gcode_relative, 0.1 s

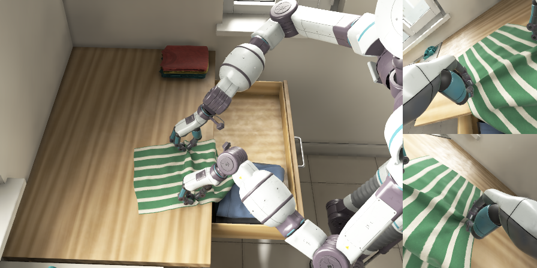R 716 -230 131, 0 0 -100, 99 12 0, 4, tips 24 52 146, 30 73 150, 6 81 151. L 681 16 132, 1 -1 -100, -99 -13 -1, 2, tips 24 -54 146, 29 -72 150, 6 -79 151. Base. Camera 682 1061 1618, -1 -67 -74, -100 1 1

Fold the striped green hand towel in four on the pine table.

T1 G91 G1 X0.9 Y-0.1 Z-0.1 A0.0 B0.0 C0.0 S0.0
T1 M100 (thumb) -0.7 0.1 1.0
T1 M100 (index) 0.0 -1.9 0.7
T1 M100 (middle) 0.0 -1.6 0.0
T2 G91 G1 X1.0 Y0.2 Z-0.6 A0.0 B0.0 C0.0 S0.0
T2 M100 (thumb) 0.7 -1.2 0.1
T2 M100 (index) 0.0 1.2 0.1
T2 M100 (middle) 0.0 3.0 0.3
